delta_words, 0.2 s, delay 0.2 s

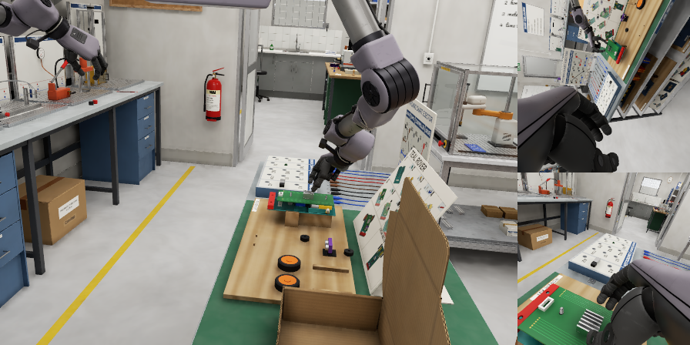R 195 459 1305, -40 91 7, 3 -6 100, 37, tips 15 21 124, 23 73 125, 5 73 125, -11 40 65, -27 38 59. L -476 166 1321, -10 76 64, -99 -11 -1, 24, tips 15 -27 124, 22 -66 125, 5 -67 125, -11 -40 66, -27 -38 59. Base. Camera 597, 2 31 95, 100 -6 0

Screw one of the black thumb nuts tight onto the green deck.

R right 10 up 1 near 26 tipaway 3 ccw 17 tipright 1 open 2t500499500i500501500m500500500r500500501l500500501 L right 0 open 1t500500500i500500500m500499500r500500500l500500500 B500500500
